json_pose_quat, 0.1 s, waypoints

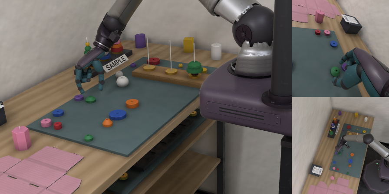R 631 -8 897, -13 12 -98, 65 76 0, 29, tips 15 16 124, 15 77 125, 6 44 75, -10 40 66, -22 39 60. Base. Camera -330 1080 1504, 51 -75 -41, -84 -54 -7
{"arm": {"position": [0.631, -0.008, 0.897], "rotation": [0.083, -0.345, -0.934, -0.032], "gripper": 0.029, "thumb": [0.015, 0.016, 0.124], "index": [0.015, 0.077, 0.125], "middle": [0.006, 0.044, 0.075], "ring": [-0.010, 0.040, 0.066], "little": [-0.022, 0.039, 0.060]}, "base": [0.000, 0.000, 0.000]}

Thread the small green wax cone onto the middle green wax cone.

{"arm": {"position": [0.632, -0.006, 0.894], "rotation": [0.082, -0.345, -0.935, -0.033], "little": [-0.021, 0.039, 0.060]}, "base": [0.000, 0.000, 0.001]}
